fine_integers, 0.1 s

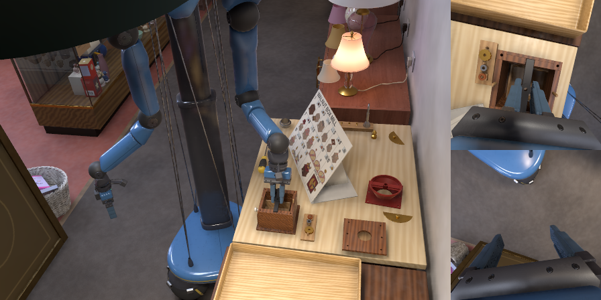R 131 -449 726, 0 0 -100, 98 22 0, 94. L 421 247 908, 28 -10 -95, -35 -94 0, 21. Base. Camera 1626 31 2111, -79 3 -61, 12 99 -10
13135,-44921,72581,19596,24523,-23,9400,42119,24665,90798,30058,-5425,4606,2102,0,0,0

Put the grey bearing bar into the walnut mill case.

13169,-44896,72606,19596,24523,-36,9400,42036,24712,89953,30033,-5433,4660,50,-18,-2,2
